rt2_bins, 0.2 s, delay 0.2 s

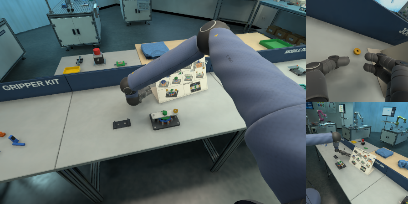R 946 -123 53, 79 -27 -54, -8 -93 35, 35, tips 0 -30 159, 15 28 160, -15 28 160. Base. Head -13 44. Camera 139 -22 750, 70 -16 -70, -23 -97 0

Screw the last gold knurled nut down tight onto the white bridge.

0 131 127 129 124 140 124 197 128 128 128 128 128 128 128 128 128 128 128 128 128 128
